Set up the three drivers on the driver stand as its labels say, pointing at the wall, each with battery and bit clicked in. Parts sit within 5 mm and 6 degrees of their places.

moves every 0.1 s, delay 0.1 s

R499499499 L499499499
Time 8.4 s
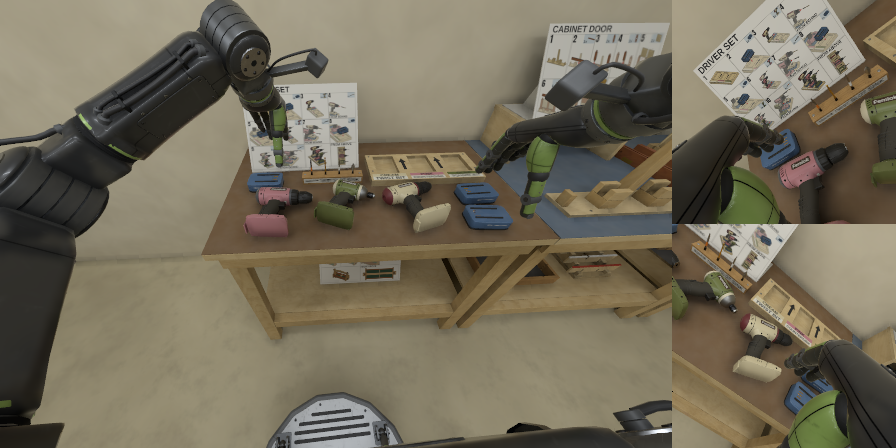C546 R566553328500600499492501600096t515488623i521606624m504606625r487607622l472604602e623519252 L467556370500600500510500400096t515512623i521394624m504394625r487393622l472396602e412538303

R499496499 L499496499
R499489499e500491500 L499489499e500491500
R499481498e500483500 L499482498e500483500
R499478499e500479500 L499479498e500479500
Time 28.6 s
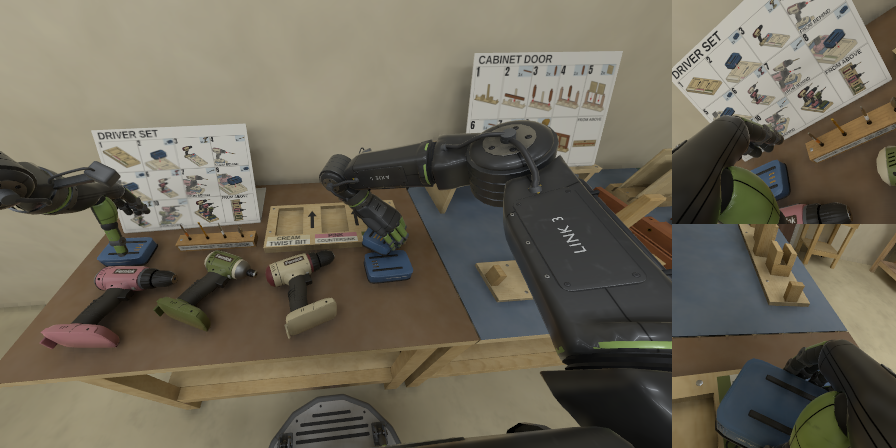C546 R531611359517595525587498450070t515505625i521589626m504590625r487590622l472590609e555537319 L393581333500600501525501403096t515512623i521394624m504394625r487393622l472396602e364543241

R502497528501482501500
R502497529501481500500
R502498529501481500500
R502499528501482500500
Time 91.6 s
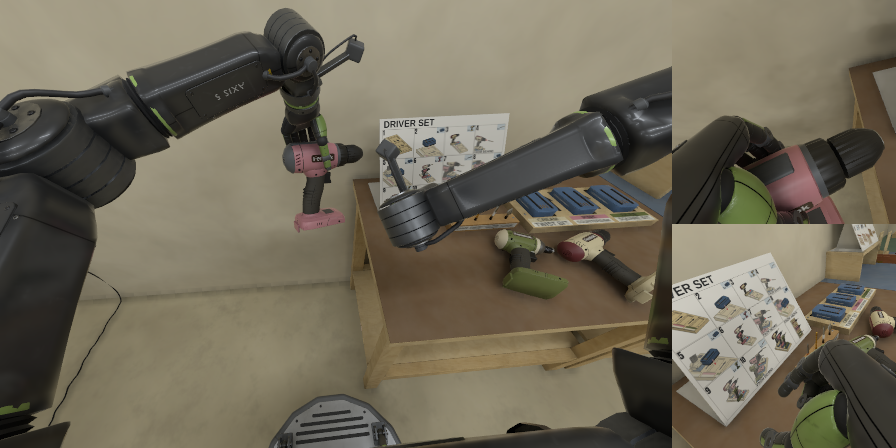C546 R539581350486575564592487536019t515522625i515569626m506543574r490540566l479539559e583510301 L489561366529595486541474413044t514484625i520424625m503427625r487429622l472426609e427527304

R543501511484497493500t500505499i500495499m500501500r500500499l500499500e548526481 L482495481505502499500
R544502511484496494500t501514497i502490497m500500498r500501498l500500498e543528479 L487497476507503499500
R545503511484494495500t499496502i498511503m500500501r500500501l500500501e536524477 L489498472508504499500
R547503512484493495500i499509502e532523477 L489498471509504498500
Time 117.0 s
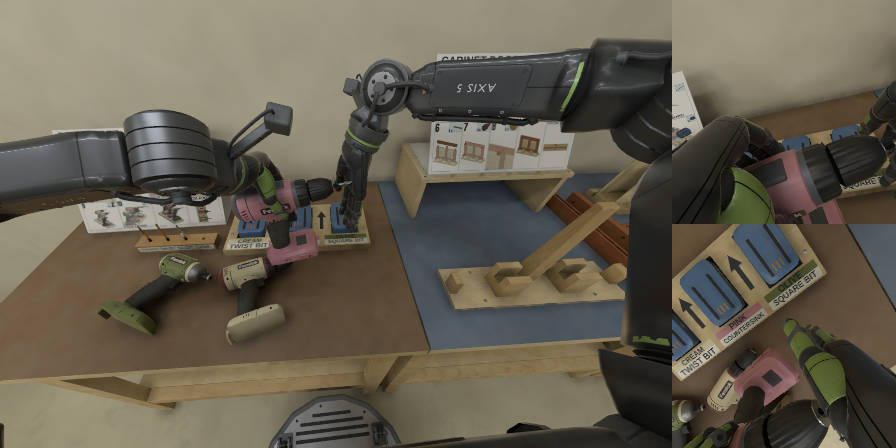C546 R486568339417551476547586521030t556604574i526643597m504654602r482645597l460623585e580514305 L473564335537591518528508404044t508485624i520427625m503428626r486428623l471423610e388533285

R508502505
R510502505
R508501503
Lt506452482i500524493
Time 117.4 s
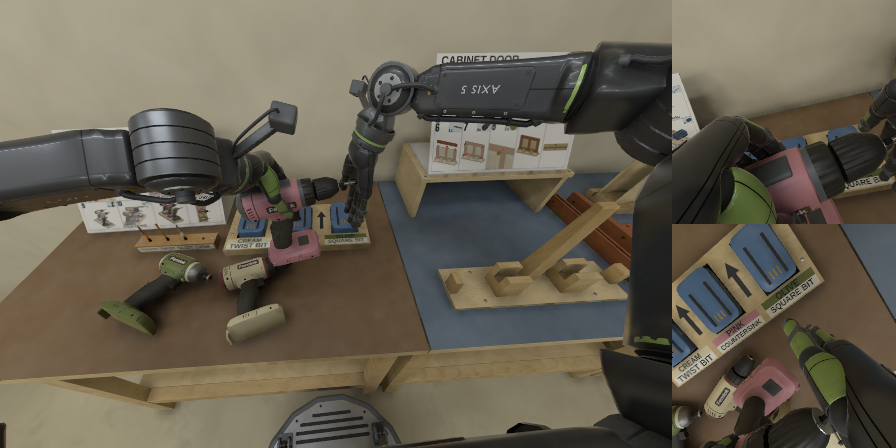C546 R490570341417551476547586521030t556604574i526643597m504654602r482645597l460623585e581514305 L475564335537591518527508404044t512486624i520426625m504428626r487429622l472424610e389533286

hold
hold
R506498500
R513498502
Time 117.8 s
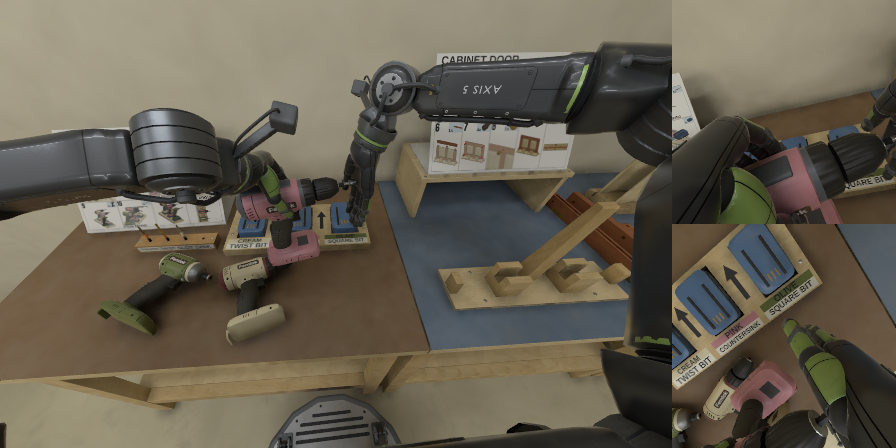C546 R490570341418552476548585521030t556604574i526643597m504654602r482645597l460623585e582514304 L475564335537591518527508404044t512486624i521426625m504428626r487429622l472424610e389533286

R524497505 L500496499500499500500
R531497506 L500496500500498500500t505452482
R531500504502498500500 L500496502500494501500
R524504501504495499500 L499496505500490501500
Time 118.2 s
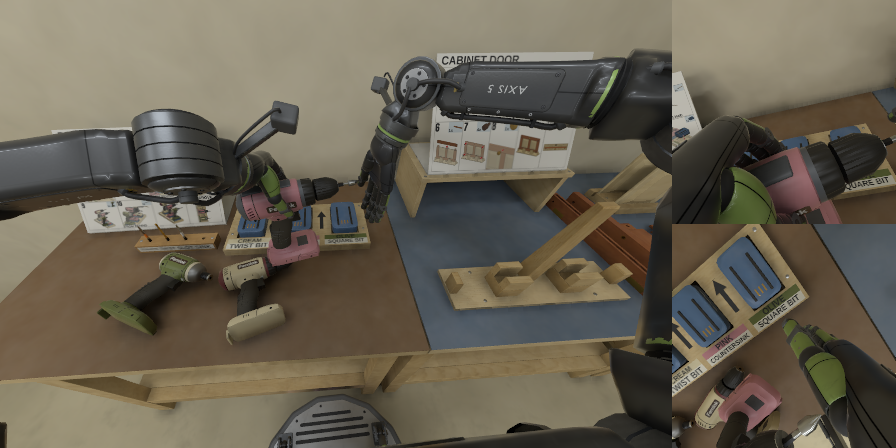C546 R501569344418552476547585521030t556604574i526643597m504654602r482645597l460623585e588516302 L475564336536591519530508405044t511486624i521426625m504428626r487429622l472424610e390533287

R513510495507492497500e507501496 L499497509499486501500
R501515490510489496500e502498498 L498497511499483501500
R494518486512487496500 L497497512499482501500
R493519485512487496500 L497497512500482501500t504452482m501513495
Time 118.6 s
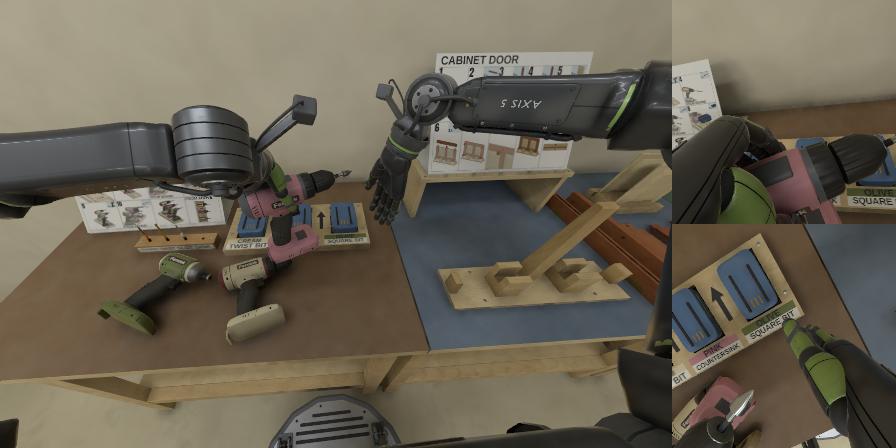C546 R505575342423558472547580538030t556604574i526643597m504654602r482645597l460623585e592517300 L474565341531592525550507413044t511486624i521426625m504428626r487429622l472424610e396530291

R492520484512487496500 L498498511500481501500
R492520484512486496500 L498498511499481501500
R492520484512486496500 L498498512499482501500e522493510
R492520484512487496500 L498498512499482501500e523486507
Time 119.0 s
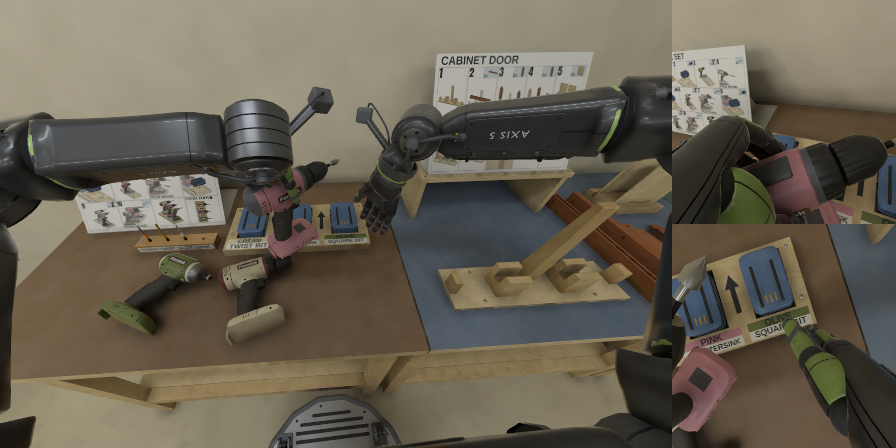C546 R502585335433567468540569560030t556604574i526643597m504654602r482645597l460623585e591518301 L473566347522592531572506431044t510486624i521426625m504428626r487429622l472424610e405528297

R491519483512487496500 L498497511499482501500e524482505
R491519483512486496500 L498496511500482501500e525482504
R492520484512486496500 L498497512500481500500e524484503
R492521484512487496500 L498497512499481500500e527486503
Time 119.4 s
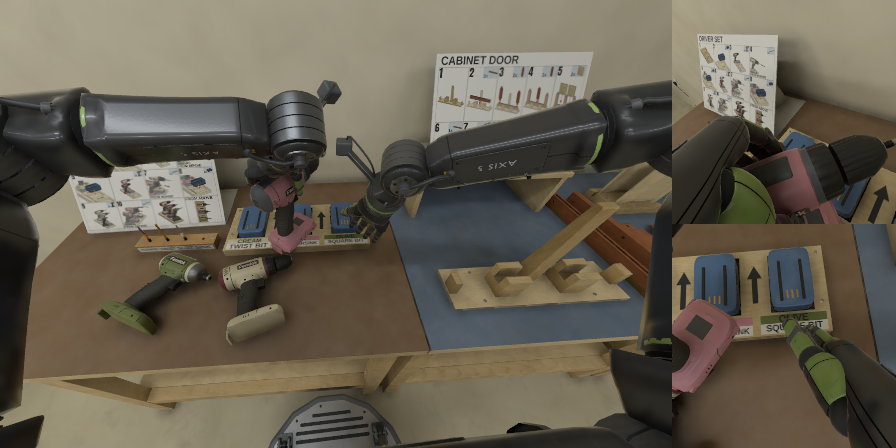C546 R499594329444577468529554579030t556604574i526643597m504654602r482645597l460623585e588517302 L472567353512593535588506452044t510486624i521426625m504428626r487429622l472424610e415522299

R491520483512487497500 L498497512499482501500e528488503
R492520483512486496500 L498497512499482501500e529490503
R492520483512486496500 L498497512499482501500e529492503
R491521484512487496500 L498497513499482501500e530495503
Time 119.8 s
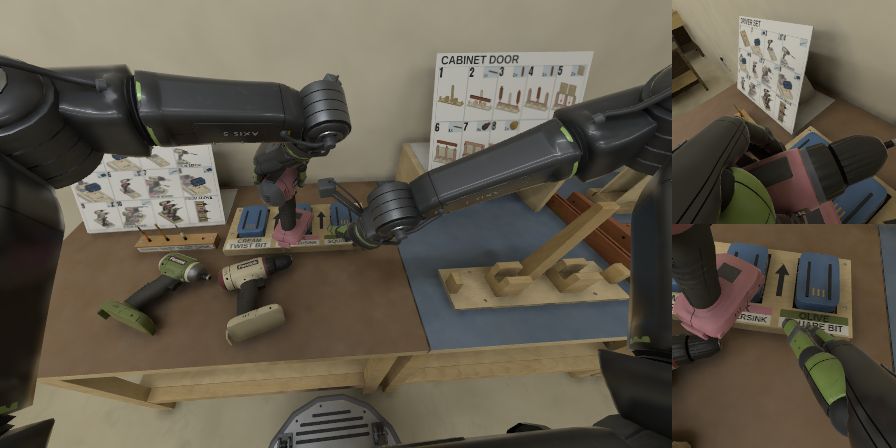C546 R496603322455585472514538592030t556604574i526643597m504654602r482645597l460623585e582517305 L471568359502594535597506478044t510486624i521426625m504428626r487429622l472424610e427517301

R489520487512487496500 L498498513500482501500e529503505
R486518491512486496500 L498500514500483500500e526514508
R481516496513486496500 L497504518500487500500t504452482r502508498l499501500e523520509
R478515500513487496500 L495506523500491500500e520527510
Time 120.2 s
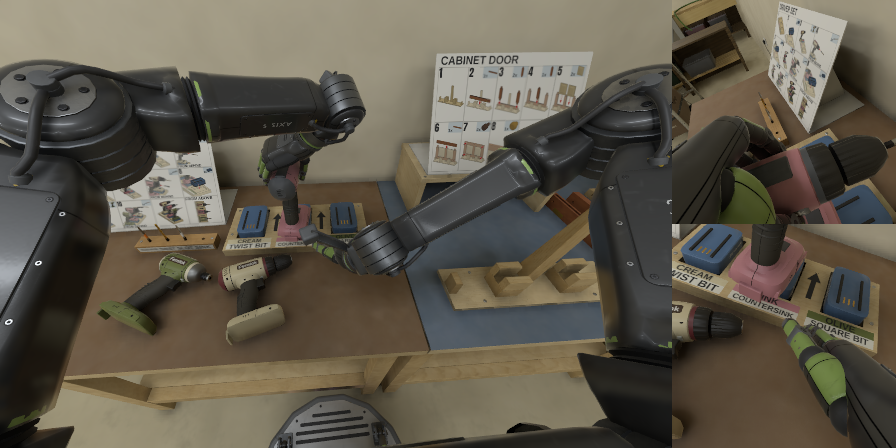C546 R491613318466592479495521598030t556604574i526643597m504654602r482645597l460623585e574521311 L470570366493594534600506504044t510486624i521426625m504428626r487429622l472424610e439519303

R477514502512487496500 L494509524e516530510
R477514502512486496500 L495510522e514528508
R477513502512487497500e479518509 L497506514500500500500
R480512501511488497500e485524508 L499502506
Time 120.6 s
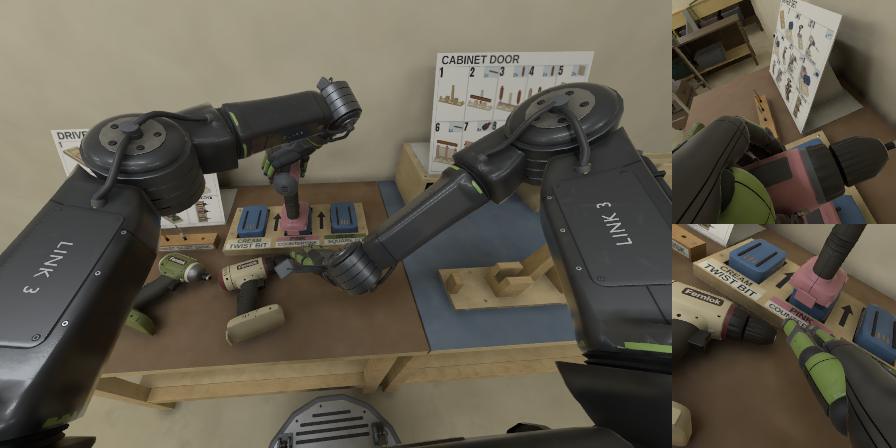C546 R482619320475596490476504597030t556604574i526643597m504654602r482645597l460623585e561526315 L468576377490594532599507510044t509485624i521427625m504428626r488429622l472423609e446531307

R485508500508491498500e492521506 L500498501501500500500
R491505500505494499500e495515503
R496502499503497499500e499508502
Re498504500
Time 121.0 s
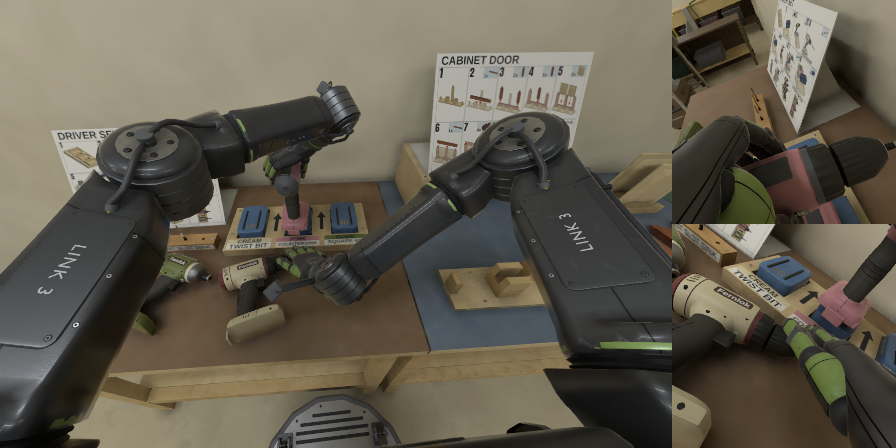C546 R476623321478598497464495593030t556604574i526643597m504654602r482645597l460623585e556535317 L468577378490594533599507510044t509485624i521427625m504428626r488429622l472423609e448533307

R500499499
R500499499
hold
hold
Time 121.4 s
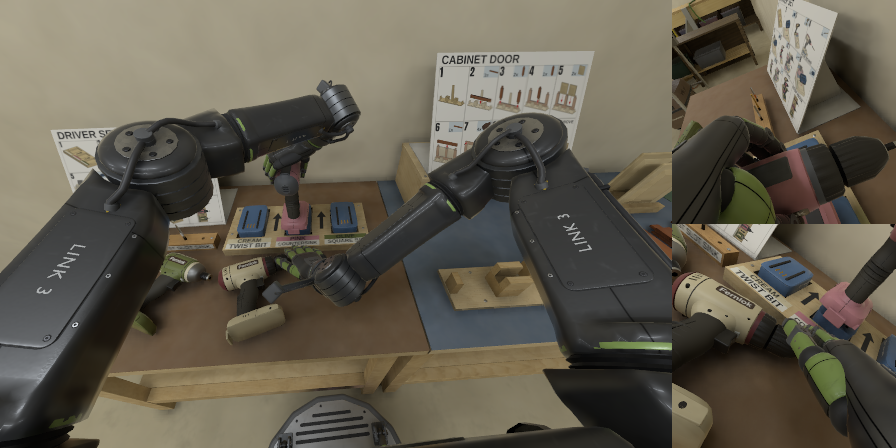C546 R476623321479598498464494593030t556604574i526643597m504654602r482645597l460623585e556535318 L467577378490594533599507510044t509485624i521427625m504428626r488429622l472423609e448533307

L500496498
L500497498500499500500
L500499499500498499500
L500500499500498499500
L500500500500498499500
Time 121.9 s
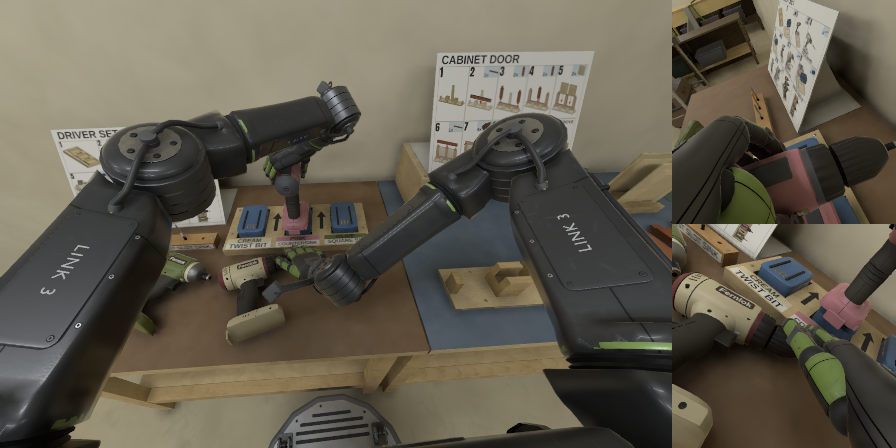C546 R476623321479598498464494593030t556604574i526643597m504654602r482645597l460623585e556535318 L468578378490594533599506511044t509485624i521427625m504428626r488429622l472423609e448534307

L500499500500498499500
L500499499500498499500
L501500498t506452482r500508498
L500500498
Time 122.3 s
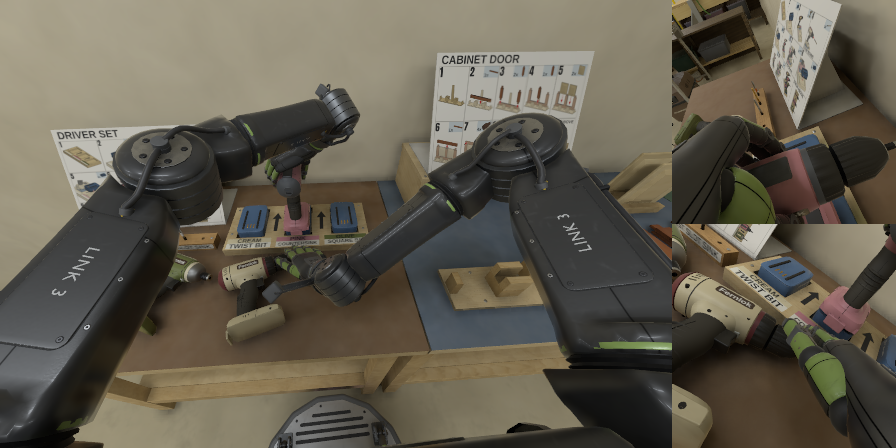C546 R476623321479598498464494593030t556604574i526643597m504654602r482645597l460623585e556535317 L468580379490594533599505514044t509485624i521427625m504428626r488429622l472423609e450536307

L499499498
L499499498
L500499498
L500499497
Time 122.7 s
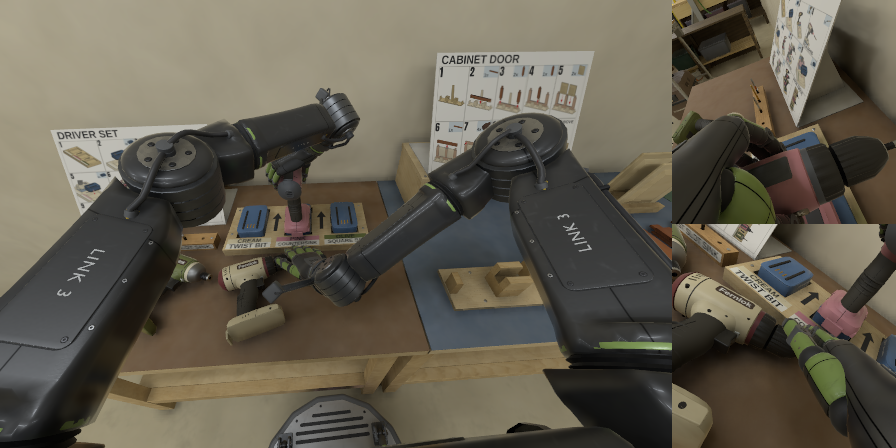C546 R476623321479598498464494593030t556604574i526643597m504654602r482645597l460623585e556535317 L468582380490594533599505515044t509485624i521426625m504428626r487429622l472423609e450537307

L500499497
L500495498
L500495498
hold
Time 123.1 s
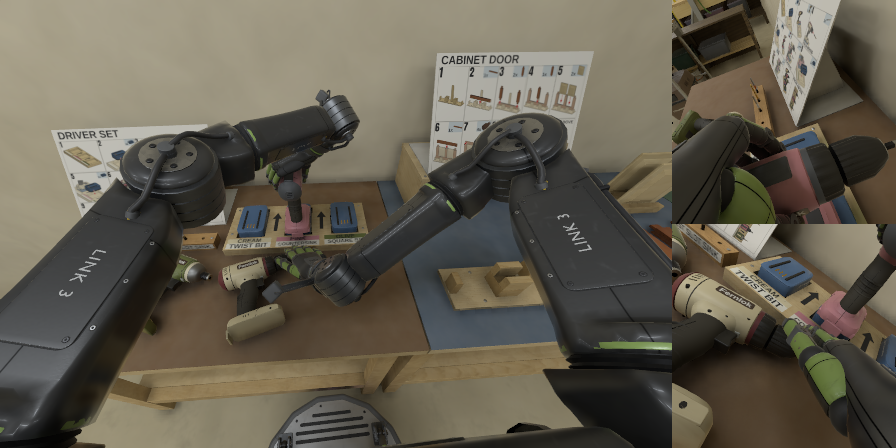C546 R476623321479598498464494593030t556604574i526643597m504654602r482645597l460623585e556535318 L468582380490594533599505515044t509485624i521426625m504428626r487429622l472423609e451537308

hold
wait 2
R500499503 L500495498
R500499508e508507501 L500495500
R500499513e512512501 L499495502
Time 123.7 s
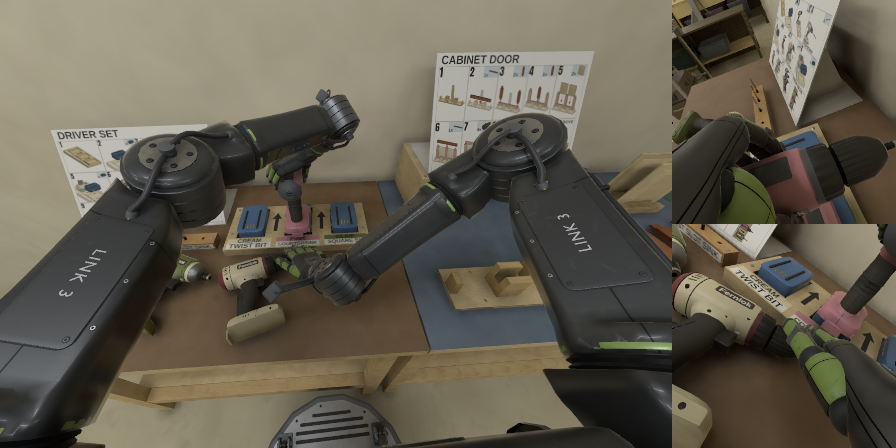C546 R476623322479598498464494593030t556604574i526643597m504654602r482645597l460623585e556535318 L468582380491594533599505515044t509485624i521426625m504428626r487429622l472423609e451537308

R501500517501500501500 L499495503
R501500518 L499495503
R500499518 L499495503
R499499515 L499495502
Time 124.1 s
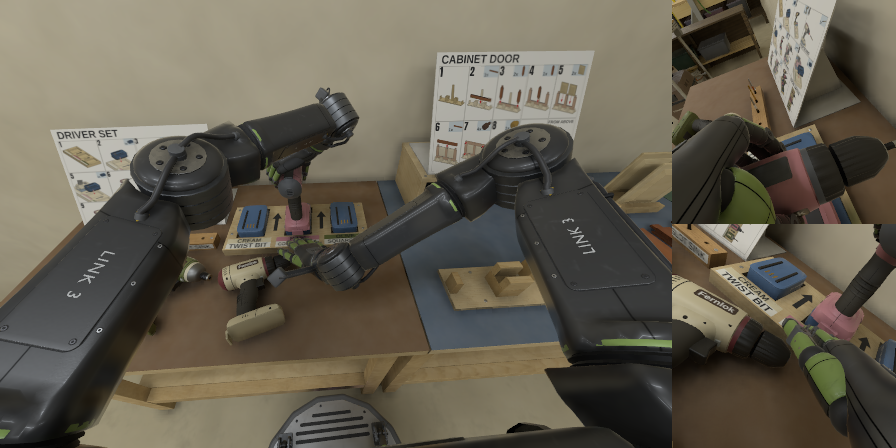C546 R476623329478598498464494593030t556604574i526643597m504654602r482645597l460623585e560538318 L467582382490594532599505515044t509485624i521426625m504428626r487429622l472423609e453538307

R500499510 L499495501
R500499504
R500499501501501500500
R500499499
